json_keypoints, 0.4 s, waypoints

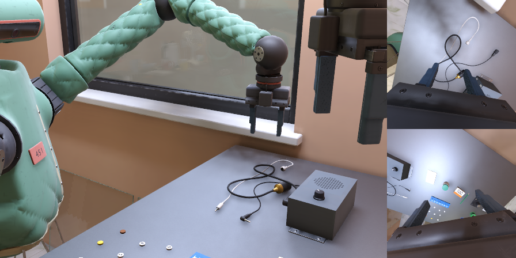R 683 -565 1239, 0 0 -100, 0 -100 0, 110. L 753 0 1040, 0 0 -100, 91 -42 0, 60. Camera 471 -983 1361, 8 95 -30, 100 -8 0
{"right": {"points": [682.9, -564.9, 1359.0, 682.7, -499.8, 1239.1, 682.8, -629.8, 1238.9]}, "left": {"points": [753.3, -0.2, 1160.0, 789.5, -16.5, 1039.9, 716.9, 17.0, 1040.1]}}

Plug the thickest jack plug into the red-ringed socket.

{"done": true}
